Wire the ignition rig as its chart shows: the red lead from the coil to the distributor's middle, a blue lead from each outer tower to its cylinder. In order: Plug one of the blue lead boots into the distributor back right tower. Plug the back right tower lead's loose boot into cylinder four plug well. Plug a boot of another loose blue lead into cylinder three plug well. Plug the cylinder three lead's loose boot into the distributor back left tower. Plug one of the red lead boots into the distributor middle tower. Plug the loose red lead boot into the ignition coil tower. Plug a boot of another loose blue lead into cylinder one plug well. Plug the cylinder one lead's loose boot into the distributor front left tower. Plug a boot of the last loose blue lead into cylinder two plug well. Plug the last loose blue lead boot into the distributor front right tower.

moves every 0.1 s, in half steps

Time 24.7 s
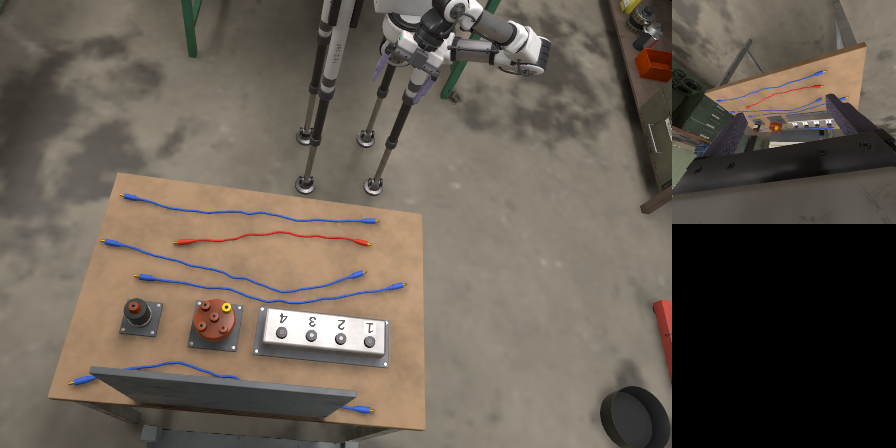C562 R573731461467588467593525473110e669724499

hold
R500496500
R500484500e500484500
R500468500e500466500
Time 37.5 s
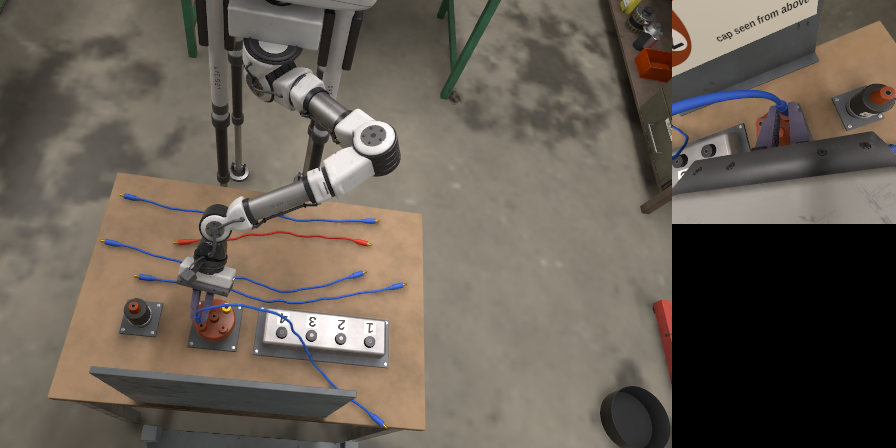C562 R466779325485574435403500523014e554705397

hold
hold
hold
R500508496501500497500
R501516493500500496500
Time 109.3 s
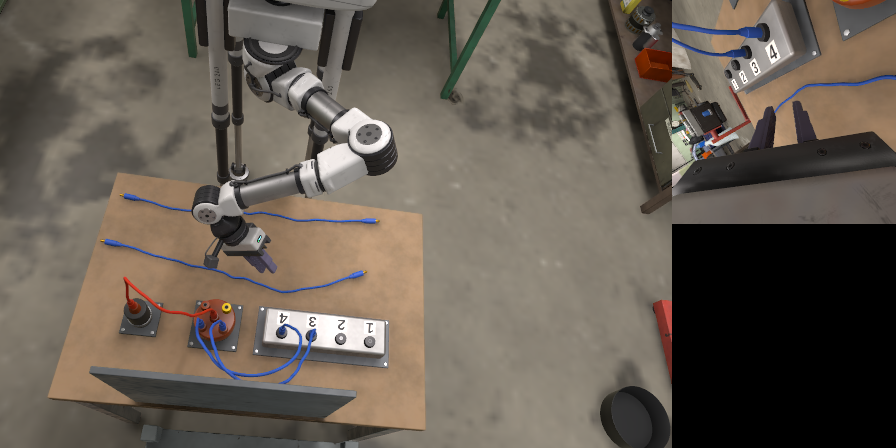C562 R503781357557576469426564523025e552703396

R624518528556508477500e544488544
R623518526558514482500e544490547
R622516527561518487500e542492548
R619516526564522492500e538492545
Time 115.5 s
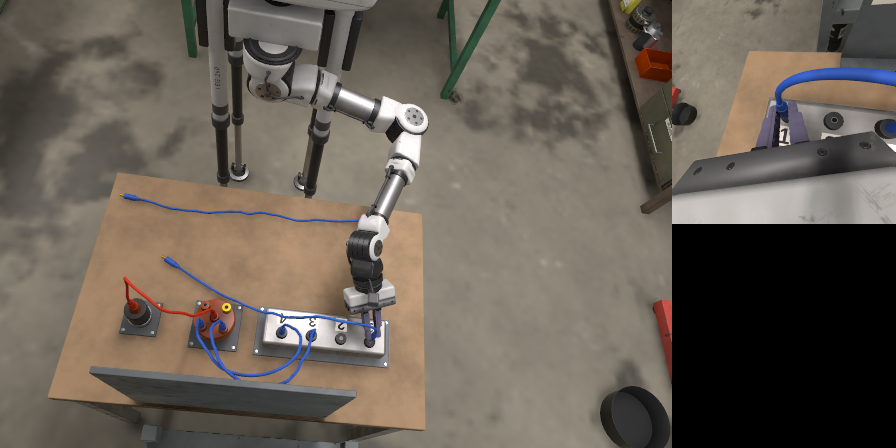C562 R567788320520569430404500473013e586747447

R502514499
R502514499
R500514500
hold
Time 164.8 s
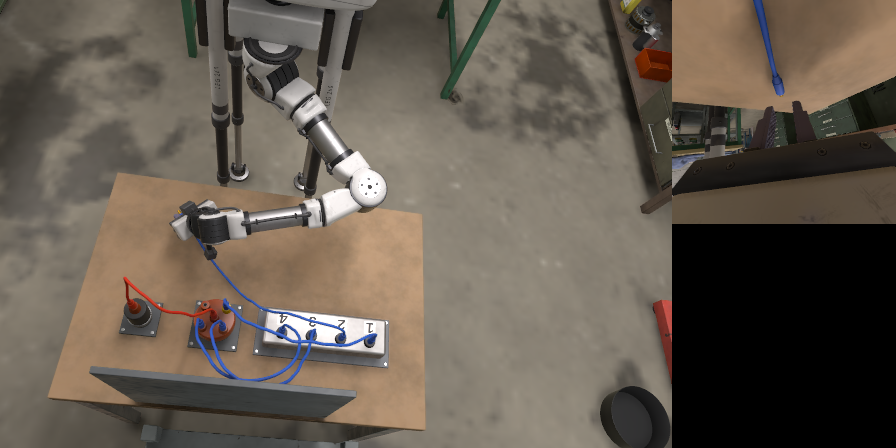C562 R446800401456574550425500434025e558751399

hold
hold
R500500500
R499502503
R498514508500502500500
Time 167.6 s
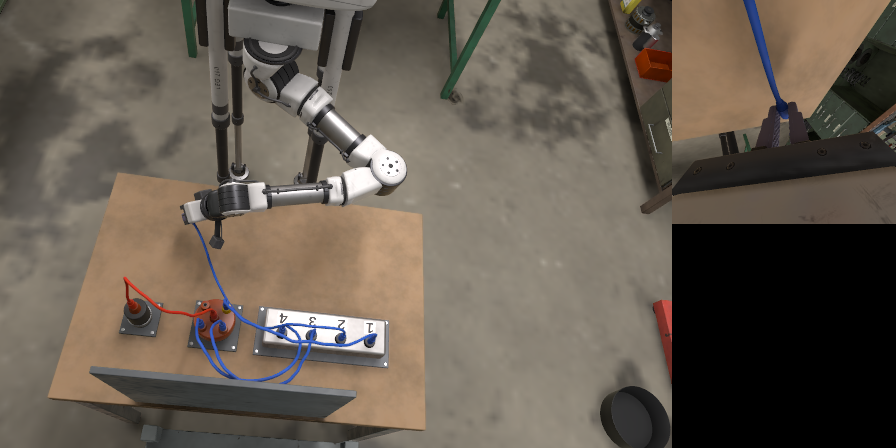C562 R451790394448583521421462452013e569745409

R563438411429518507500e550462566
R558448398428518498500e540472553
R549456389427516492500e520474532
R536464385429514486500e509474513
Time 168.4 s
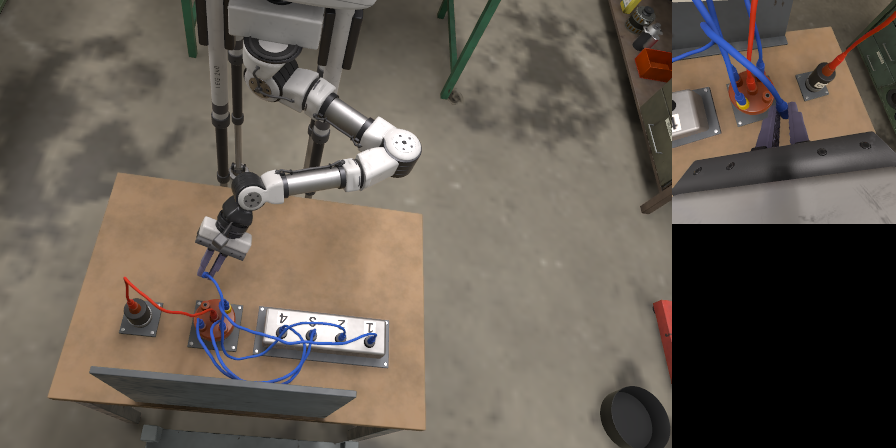C562 R467773348461574445408466520013e575732415

R499510419449500460500e459486441
R498524446461498466500e462502448
R497536474475496475500
R499538489487496484500
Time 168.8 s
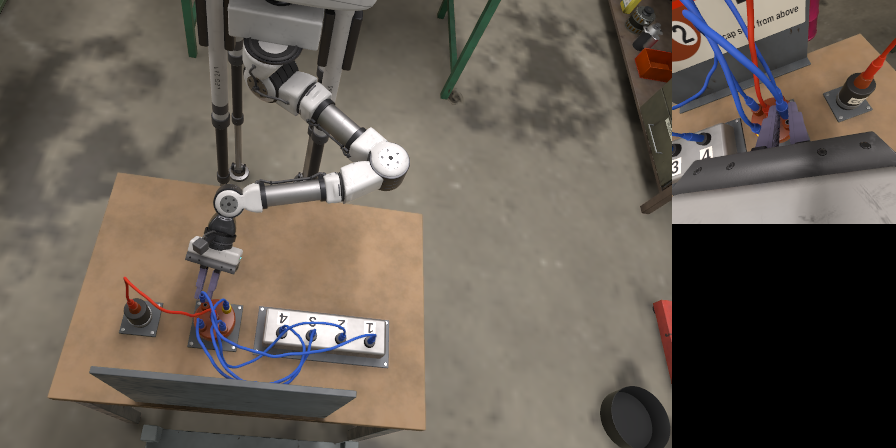C562 R467778336479562424403498525013e567732405

R498528496494498494500
R500516500
hold
hold
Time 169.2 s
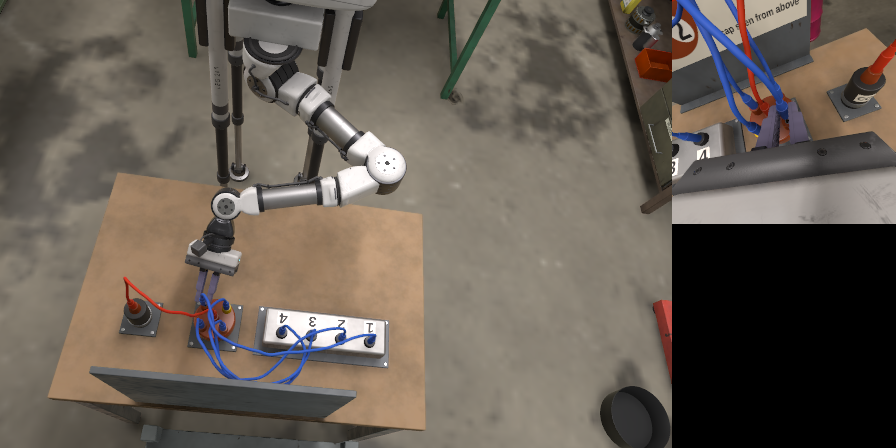C562 R467781336481561423403500524013e566735404

hold
hold
hold
hold
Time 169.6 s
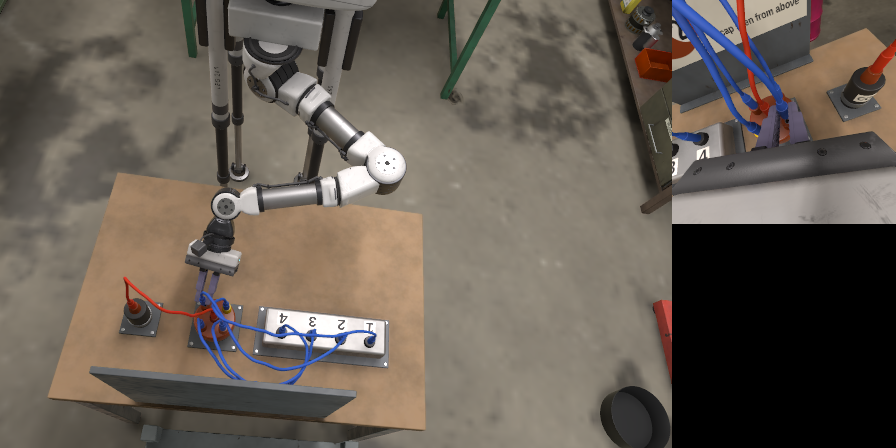C562 R467781336481561423403500524013e566734404

hold
hold
hold
hold
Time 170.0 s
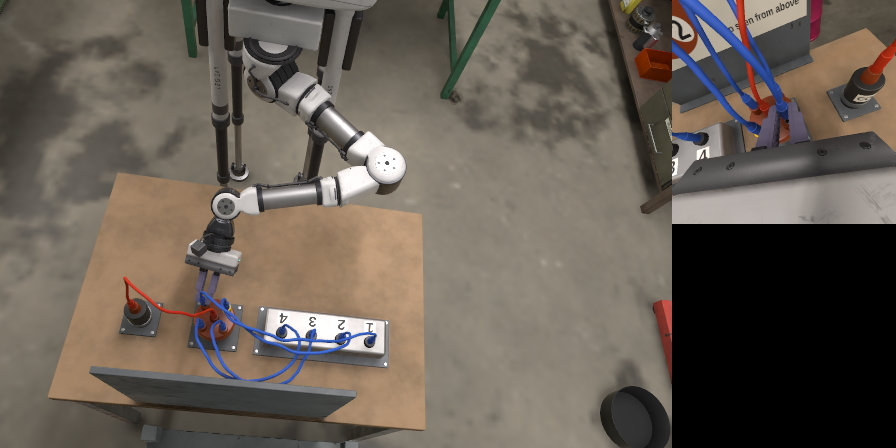C562 R467781336481561423403500524013e566734404

hold
hold
hold
hold
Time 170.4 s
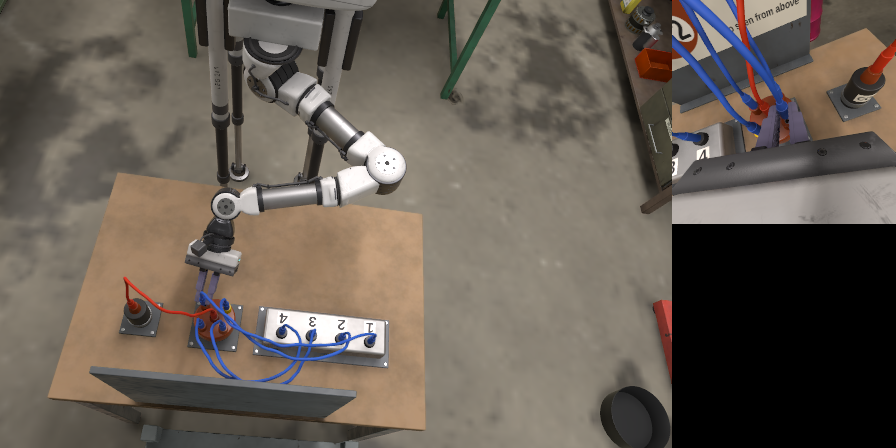C562 R467781336481561423403500524013e566734404

hold
hold
R501506502
R502512504
R502514504
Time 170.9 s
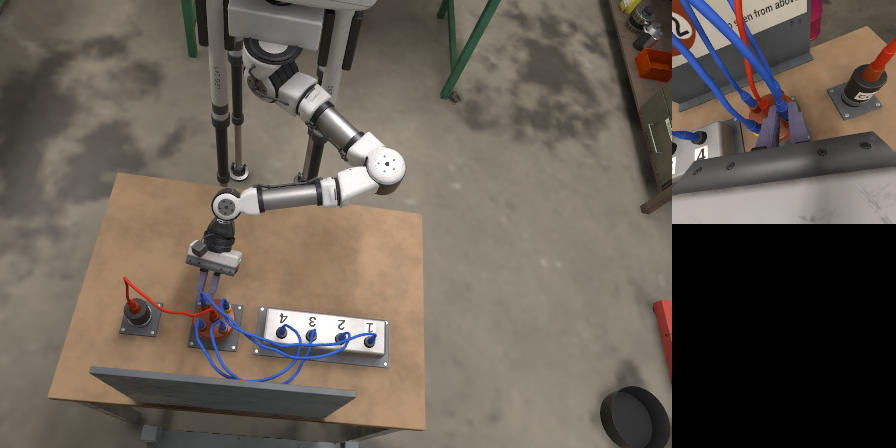C562 R467783336481561423403500524013e566735404

R501514502
R500514500e499500498
R502514499e500502500
R500510500
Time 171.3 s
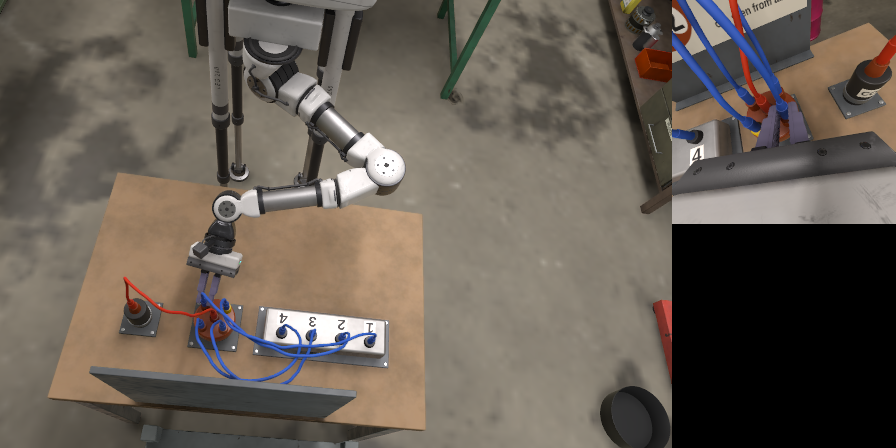C562 R467785336480560423403500524013e566736404

hold
hold
hold
R500514500
R500524500504500498500
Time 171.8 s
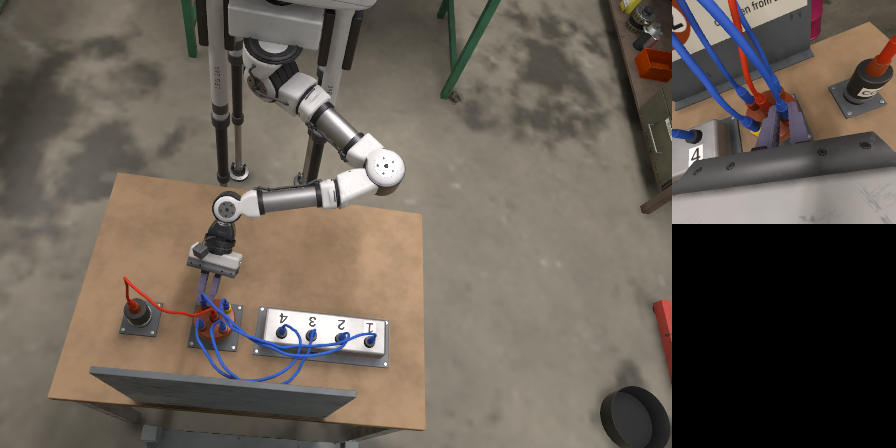C562 R467786336481560423403500524013e566738404

R500528500
R500528500
R500528500506500499500
R500530500
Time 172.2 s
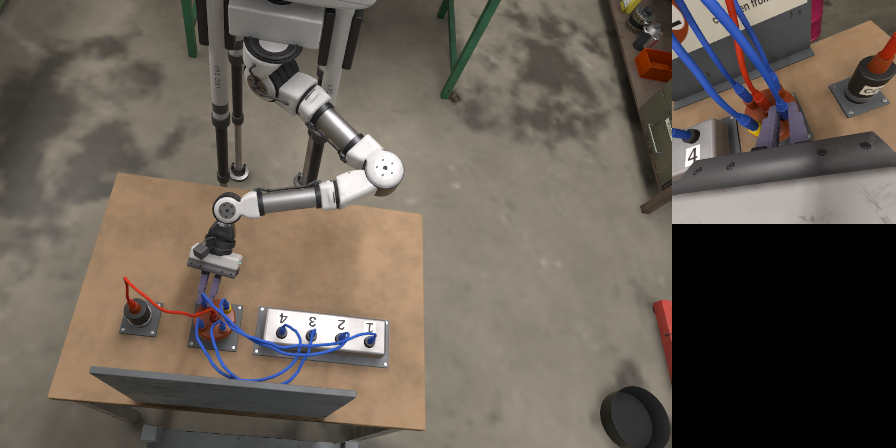C562 R467787336481560422403500524013e566739404

R500532500
R500534500
hold
hold
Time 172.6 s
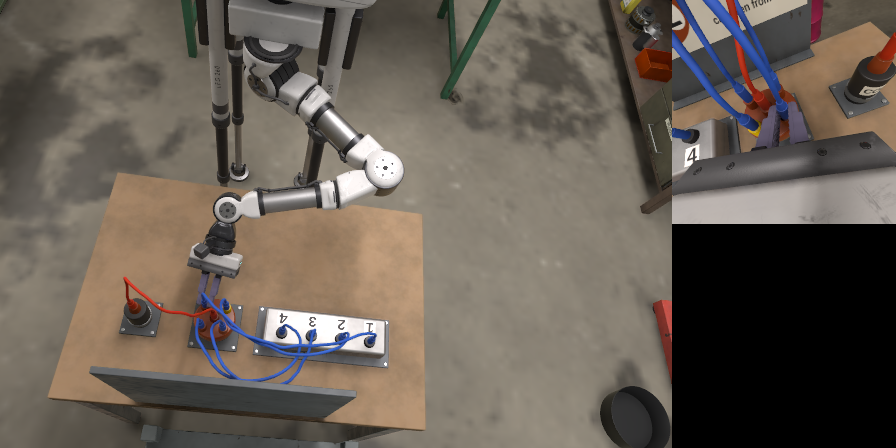C562 R467787336480559422403500524013e566740404

R500522500
R500512500508502498500e498486496
R500504500505502497500e498486496
R500498500504500498500e498490496
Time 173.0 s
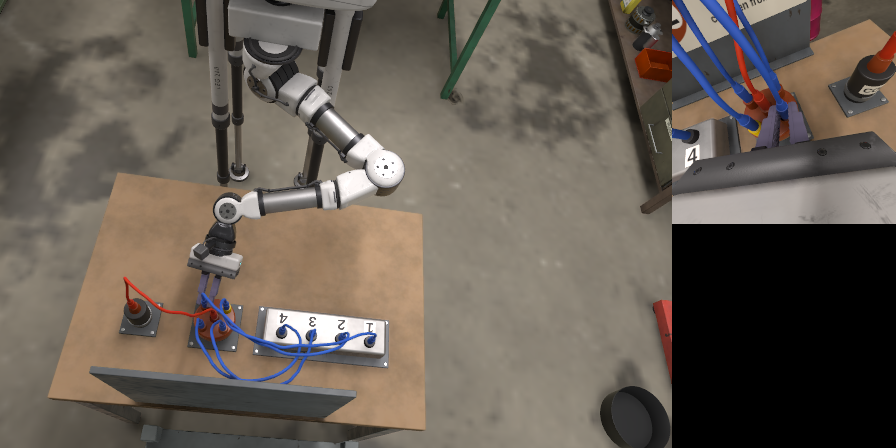C562 R467787336480561423403500525013e566738404

R500496500502500499500e499494498
Re499492498
hold
hold
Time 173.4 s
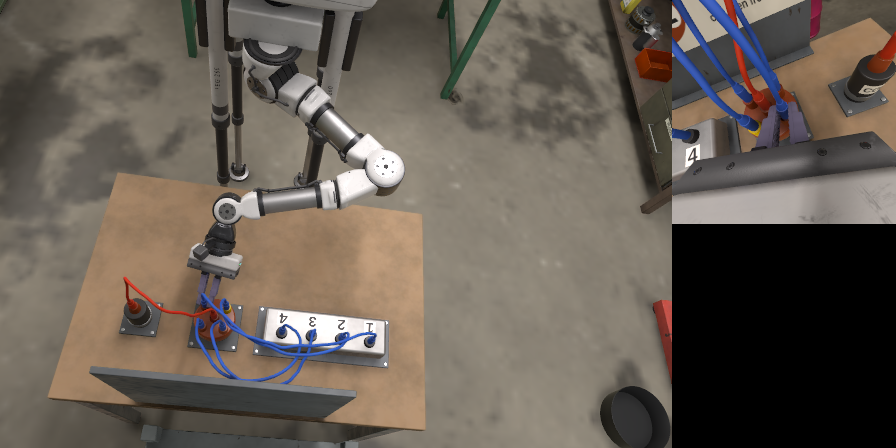C562 R467787336480561424403500525013e566737404

hold
R500500500500500500500
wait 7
R500500500500500500510
R500500500500500500509
hold
hold
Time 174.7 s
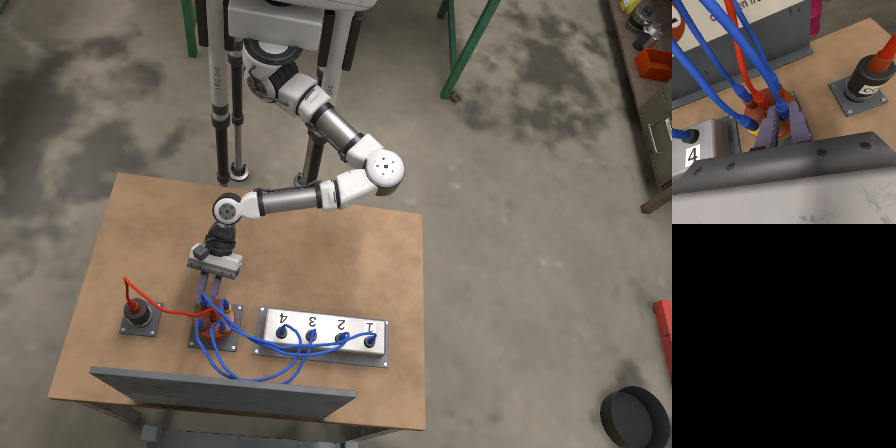C562 R467787336480562424403500525022e566737404

hold
hold
R501498502
R502490512
R505478527497500499503
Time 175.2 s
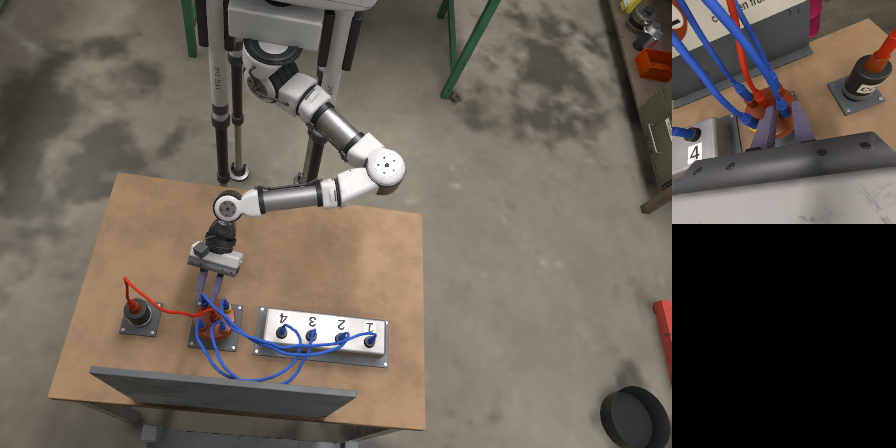C562 R468786338480561424403500525022e567737404

R511462549
R515450569500500500519e525468530
R517452573e526464531
R510472544e513478520
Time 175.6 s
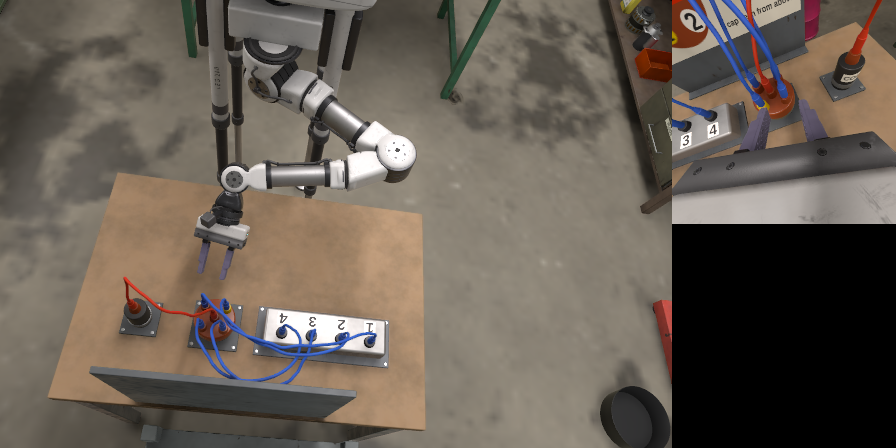C562 R471776352480561423403500525041e571731410

R503492514
hold
hold
hold
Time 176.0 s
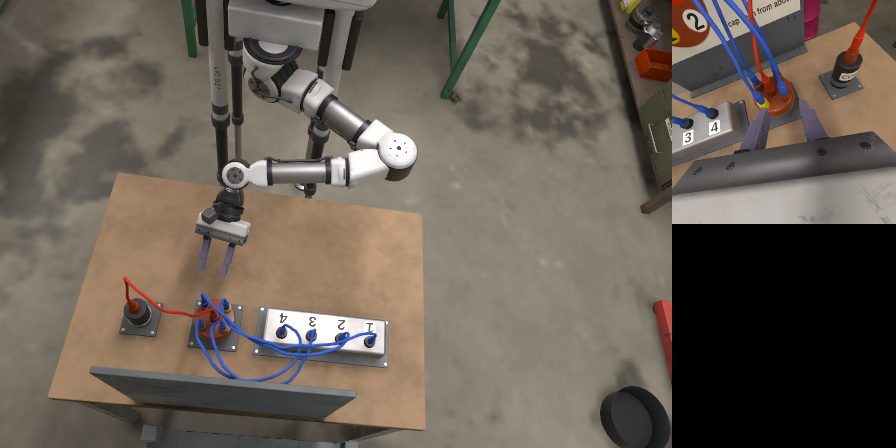C562 R471776352480561423403500525041e572730411

hold
hold
hold
hold
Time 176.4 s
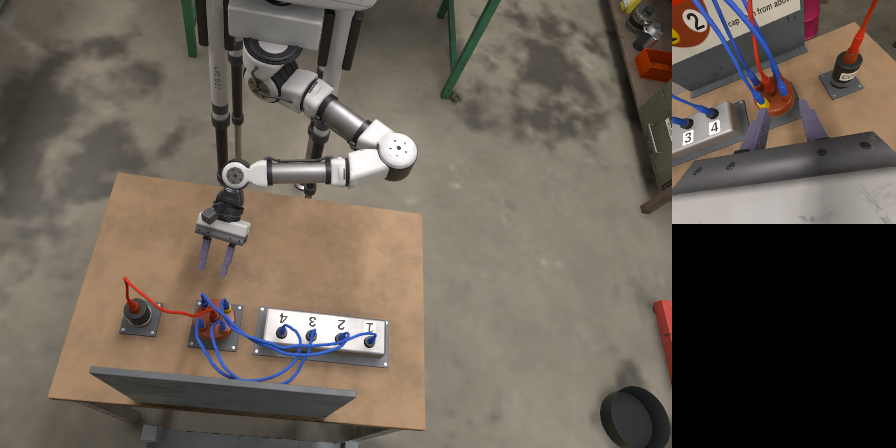C562 R471776352480561423403500525041e572730411

hold
hold
hold
hold
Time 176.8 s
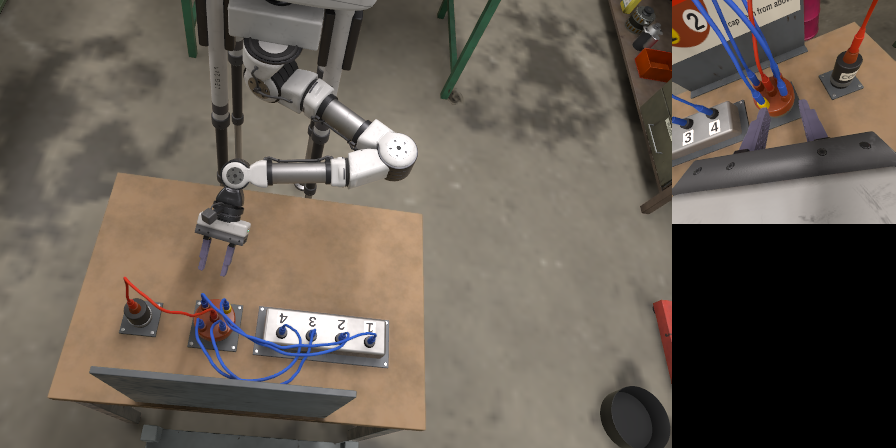C562 R471776352480561423403500525041e572730411

done
